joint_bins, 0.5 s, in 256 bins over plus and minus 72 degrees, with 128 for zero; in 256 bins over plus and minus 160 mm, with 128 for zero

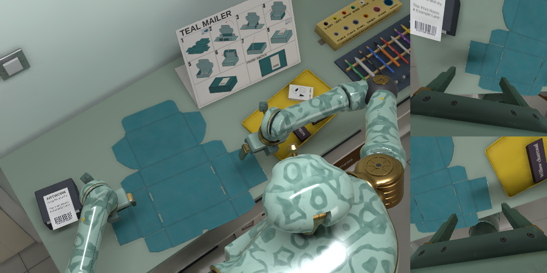R joints 70 51 -85 130 91 -100 120, 369 -176 165, 18 7 -98, -18 -98 -11, 100. L joints 48 54 -50 110 100 -106 69, 448 272 166, 14 -13 -98, -17 -98 10, 100. Torso joints 411. Base. Camera -100 333 1570, 38 -26 -89, -57 -82 -1

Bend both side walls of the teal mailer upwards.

131 128 127 130 129 127 130 232 134 132 122 131 129 132 129 232 111 128 128 128
